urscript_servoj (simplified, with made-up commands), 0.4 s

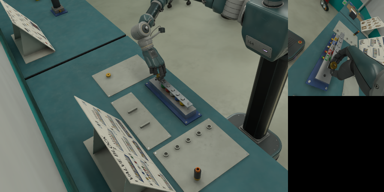R joints 108 71 -118 103 -52 61 109, 453 -241 896, 1 0 -100, 4 100 0, 25, tips 15 26 125, 23 66 126, 6 65 125, -10 43 56, -22 42 51. Torso joints 629. Base. Camera 957 577 1733, -31 -63 -71, -84 54 -11
servoj([1.8859, 1.2472, -2.0661, 1.8032, -0.9000, 1.0622, 1.9045])
rq_move(188)
set_thumb([0.015, 0.026, 0.125])
set_index([0.023, 0.066, 0.126])
set_middle([0.006, 0.065, 0.125])
set_ring([-0.010, 0.043, 0.056])
set_little([-0.022, 0.042, 0.051])
set_torso([0.629])
set_base([0.000, 0.000, 0.0000])

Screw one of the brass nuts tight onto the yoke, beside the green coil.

servoj([1.8086, 0.9712, -2.0211, 1.5621, -0.8264, 1.5563, 1.1529])
rq_move(168)
set_thumb([0.015, 0.023, 0.125])
set_index([0.023, 0.071, 0.126])
set_middle([0.006, 0.071, 0.125])
set_ring([-0.010, 0.040, 0.064])
set_little([-0.021, 0.040, 0.057])
set_base([0.000, 0.000, 0.0001])
